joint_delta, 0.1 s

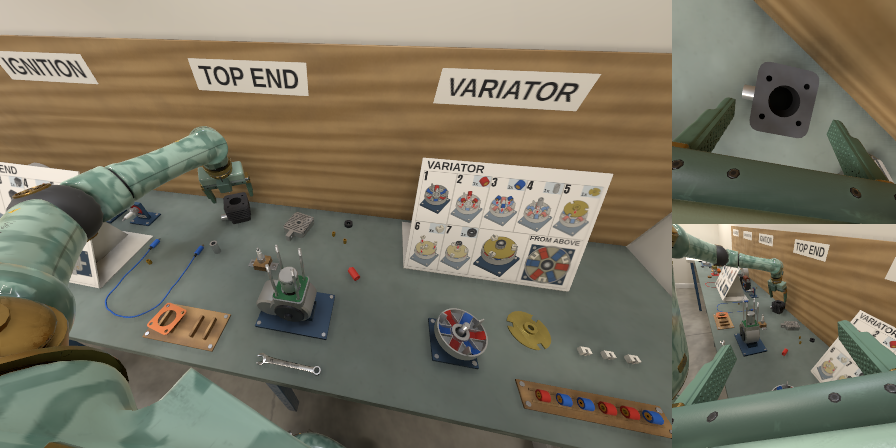R joints 11 38 29 131 -89 97 -86, 353 -235 352, 25 96 -12, 91 -19 36, 110. L joints 63 65 -56 71 87 -89 -105, 543 579 107, 23 24 -94, 70 -71 -1, 100. Torso joints 320. Base. Camera 147 35 559, 65 30 -70, 43 -90 0

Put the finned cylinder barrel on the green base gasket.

L482475499450469550466500 B500500500
